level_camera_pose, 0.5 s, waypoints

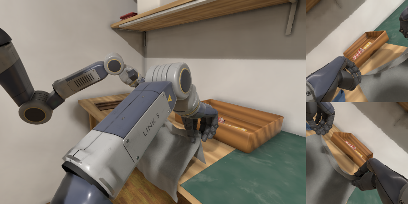R 124 218 431, 15 97 19, 65 -24 72, 0, tips 15 35 126, 22 49 125, 4 51 126, -13 47 122, -28 49 109. L 21 196 621, 22 97 9, -89 24 -39, 0, tips 16 -41 122, 21 -54 124, 4 -54 124, -13 -51 122, -27 -53 109. Base. Camera 1070, 0 27 96, 100 -1 0
R531554358515597519565476572000t500500500i500500500m500500500r500500500l500500500 L505549405522597509411524461000t500500500i500500500m500500500r500500500l500500500 B500500500

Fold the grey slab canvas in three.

R532554358515597519565476572000t501521493i498492496m500494497l500501500 L506549406522597509411524461000t501495498i500505498m500501500
